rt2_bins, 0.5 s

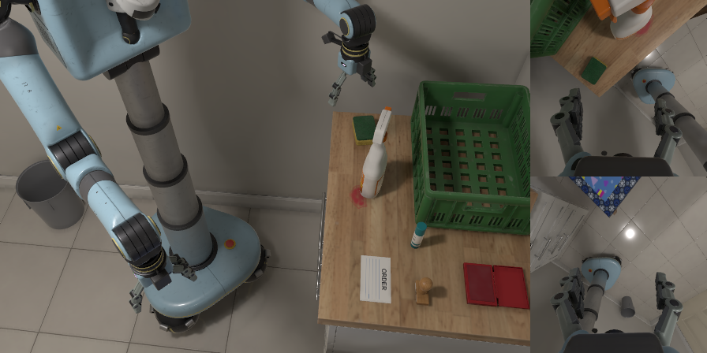R 515 -241 230, 0 0 -100, 0 -100 0, 104. L 352 440 247, 0 0 -100, 0 -100 0, 104. Camera 1039 -306 1243, -50 33 -80, 61 79 -5

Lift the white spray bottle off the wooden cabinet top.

0 128 128 128 128 128 128 0 146 116 121 143 101 142 128
